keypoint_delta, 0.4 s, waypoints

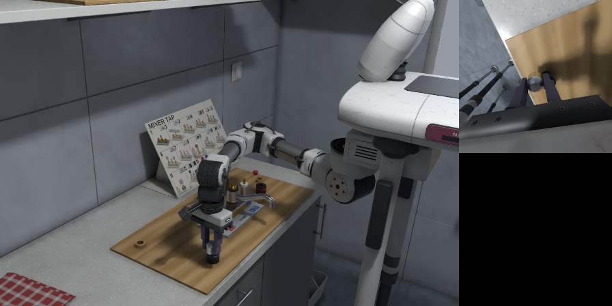R -31 715 1033, 2 100 0, -78 1 63, 31. Base. Camera 801, 1 39 92, 100 -3 0

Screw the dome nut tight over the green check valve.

R512452600495499536534500467 B500500500
